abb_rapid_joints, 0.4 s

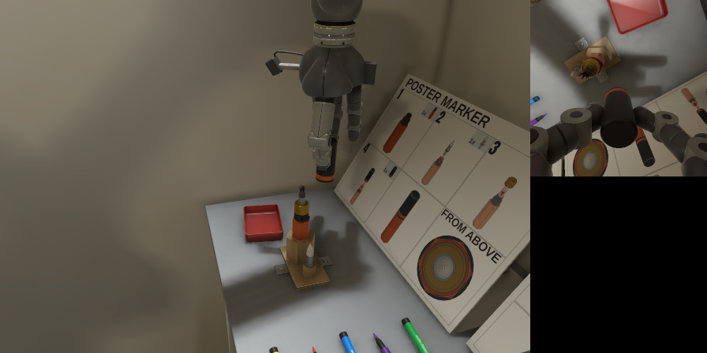R joints -6 49 -1 60 -24 85 -70, 757 67 206, -1 0 -100, 64 77 -1, 24, tips 0 -25 174, 30 95 176, 0 23 176, -30 95 176. Torso joints 722. Camera 453 -491 519, 29 82 -50, 94 -34 -2
MoveAbsJ [-6.3,49.1,-1.5,59.6,-23.7,85.3,-70.3], vmax, fine, tool0;
g_MoveTo 24.5;
Set_thumb [0.0,-25.2,174.0];
Set_index [30.3,95.0,176.4];
Set_middle [0.0,22.5,176.0];
Set_ring [-30.3,95.0,176.4];
Set_torso [722.1];

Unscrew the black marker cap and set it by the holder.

MoveAbsJ [-10.6,55.5,-10.5,55.4,-14.7,83.1,-24.8], vmax, fine, tool0;
g_MoveTo 10.0;
Set_thumb [0.0,1.9,161.3];
Set_index [30.3,94.9,176.4];
Set_middle [0.0,-19.0,154.6];
Set_ring [-30.3,94.9,176.4];
